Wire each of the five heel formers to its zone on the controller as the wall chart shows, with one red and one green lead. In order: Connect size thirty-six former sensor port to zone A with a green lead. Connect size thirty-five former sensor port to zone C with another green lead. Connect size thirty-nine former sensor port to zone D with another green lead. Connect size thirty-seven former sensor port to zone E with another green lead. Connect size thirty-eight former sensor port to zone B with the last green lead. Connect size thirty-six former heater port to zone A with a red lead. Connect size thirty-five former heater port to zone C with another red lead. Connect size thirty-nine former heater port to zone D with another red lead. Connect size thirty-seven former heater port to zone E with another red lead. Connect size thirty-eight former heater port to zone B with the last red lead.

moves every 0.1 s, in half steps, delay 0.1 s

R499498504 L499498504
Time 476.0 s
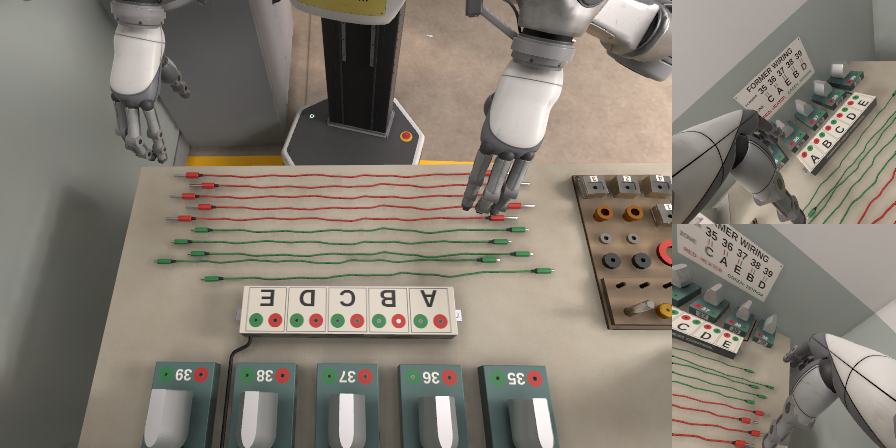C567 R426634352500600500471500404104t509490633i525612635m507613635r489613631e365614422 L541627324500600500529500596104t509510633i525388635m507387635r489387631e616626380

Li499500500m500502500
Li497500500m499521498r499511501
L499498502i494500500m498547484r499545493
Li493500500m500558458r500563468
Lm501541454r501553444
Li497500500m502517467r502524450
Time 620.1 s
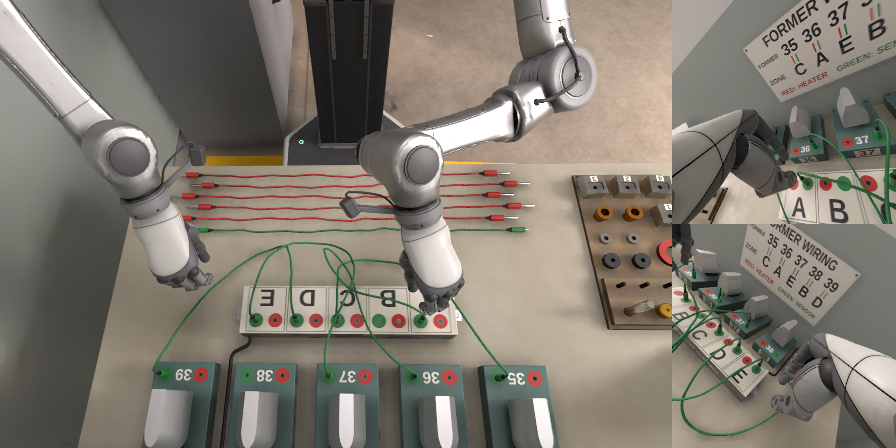C567 R434665303501600505520505402008t516533634i517568636m507547580r489544571e389548372 L525665291506599489461513591009t516467634i517432635m507453581r489457571e583638372

R487518544498506535500e532496482 L564518554514512467500
R487522546498506537500e536504477 L567520557511512468500
R489524547496506536500e537512473 L569524557511512468500
R489526545496506534500e537522471 L571526556512512466500
R487528544496506534500e540526470 L569526555512512466500
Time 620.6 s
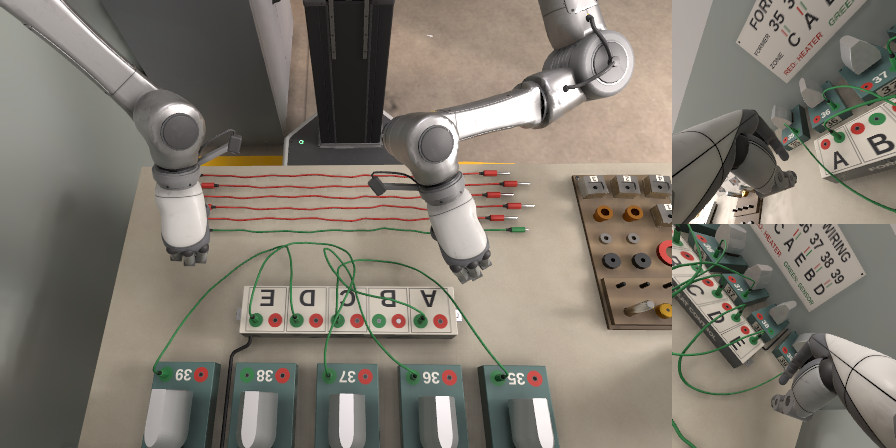C567 R429669315470595502513506401008t516533634i517568636m507547580r489544571e396549367 L544671305535593496476513596009t516467634i517432635m507453581r489457571e598636377

R488528542496506534500e542534468 L569526557511512468500
R490526537496506534500e540544468 L566524554511512468500
R492528535496506536500e539556467 L557526548511510468500
R493528531494506534500e538564469 L548528543511510468500
R491534533495506532500e531570473 L547534540510510472500
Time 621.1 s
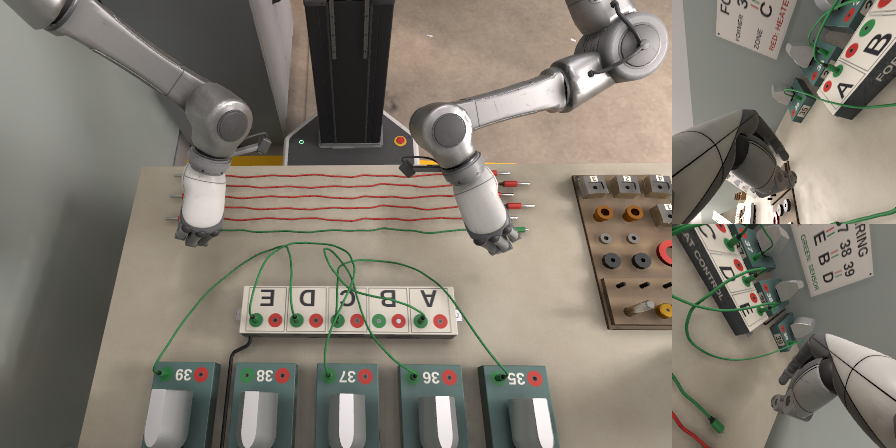C567 R425676325441581501505505400008t516533634i517568636m507547580r489544571e405561360 L563677319562579499490509599009t516467634i517432635m507453581r489457571e609634384

R488540534496506530500e521580479 L547540540509508476500
R487550538497504526500e508598488 L547548540508508479500
R485558537498504522500e492604498 L543552537507506483500e511502513
R484558533497504518500e489600503 L537552531504504485500e511512520
R486554525498502516500e494588507 L528550525504506487500
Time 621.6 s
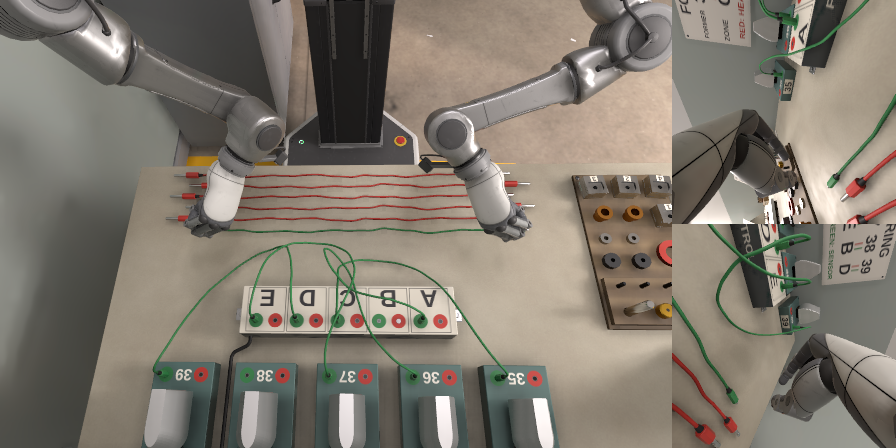C567 R421687333425566502499502400008t516533634i517568636m507547580r489544571e406580357 L575688329576565499499503600009t516467634i517432635m507453581r489457571e614634389

R491548518498502514500e495576509 L521544521505504489500
R494538513497502510500e502556507 L516534515503504490500
R497520510498500506500 L508518509502502494500
L503504505
L499498502
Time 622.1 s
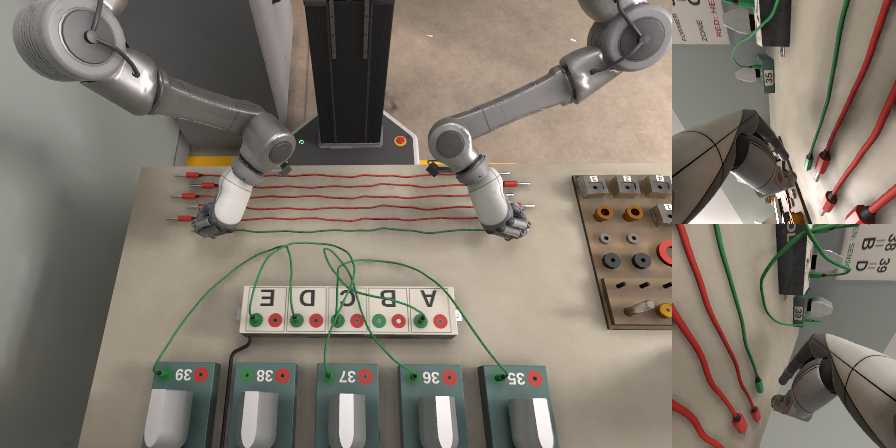C567 R419698337418557502497500400008t516533634i517568636m507547580r489544571e406598359 L581699333582557498503500600009t516467634i517432635m507453581r489457571e615638393

R498500501
hold
hold
R498498501 L498496501
R496498501 L495496503
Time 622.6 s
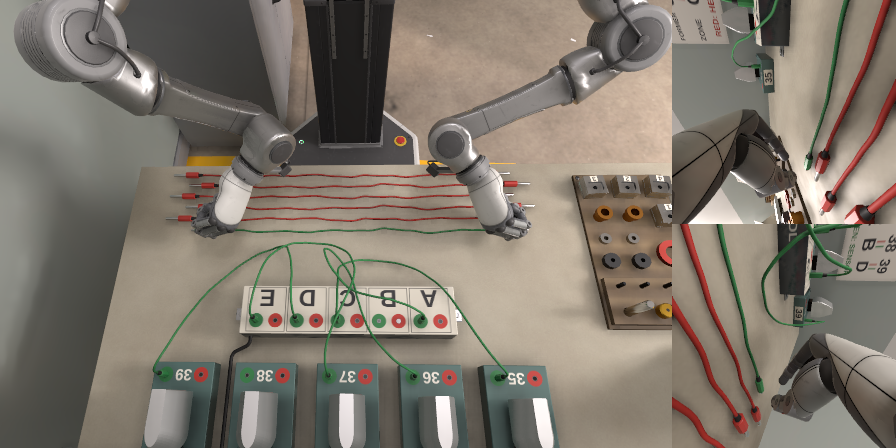C567 R418698337418557502498500400008t516533634i517568636m507547580r489544571e406598359 L581698333582557498502500600009t516467634i517432635m507453581r489457571e615638393

L497496503
R499500502
hold
hold
L500514500
L501530498
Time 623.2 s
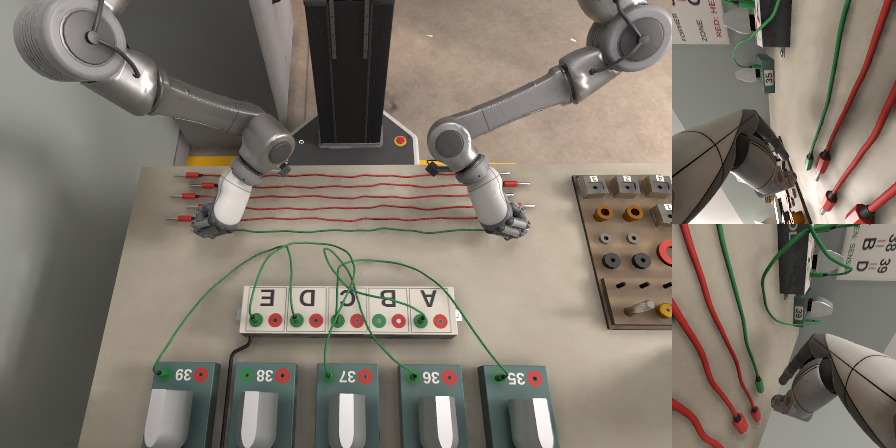C567 R418698337418557502498500400008t516533634i517568636m507547580r489544571e406598359 L580698333582557498502500600009t516467634i517432635m507453581r489457571e615638393

L498534499
L498528499
L500516494
R499500502 L499506487
R498514499 L499500487
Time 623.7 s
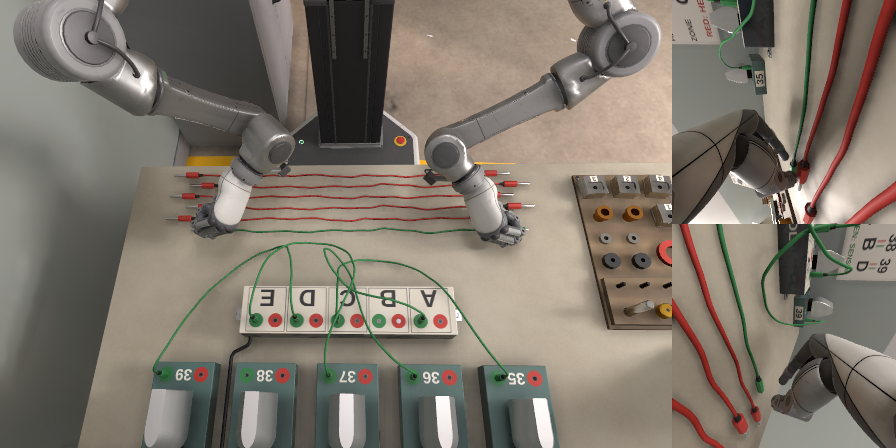C567 R418698337418557502498500400008t516533634i517568636m507547580r489544571e406598359 L580706331582557498502500600009t516467634i517432635m507453581r489457571e612641393

R499528498498500499500 L498498491
R499534498e497538510 L499502496
R500530500e487542515 L500506500
R499526504e490534512 L499506502
R499520504 L499506504
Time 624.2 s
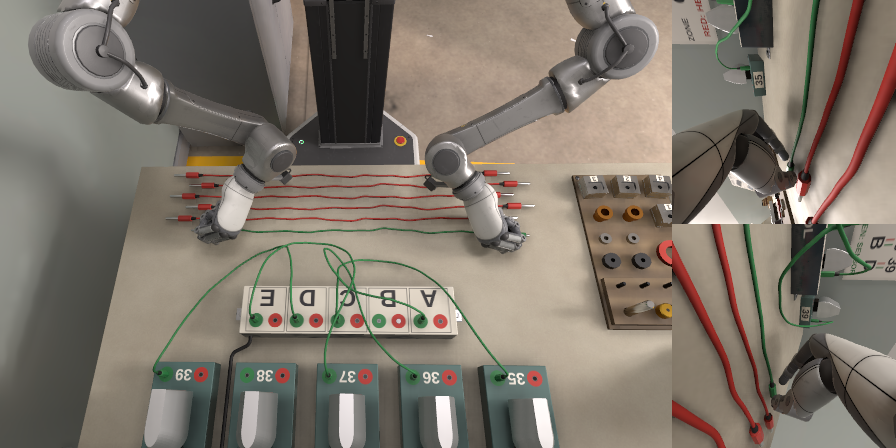C567 R418706336418557502497500400008t516533634i517568636m507547580r489544571e405607361 L580707329582557498502500600009t516467634i517432635m507453581r489457571e611642392

hold
R499506502501500498500 L499506502
Ri500500499 Lt500499500
Lt501494499i501505499m500500498r500500499
Rt500502500i500497500 Lt501489497i502510497m500500496r500500497
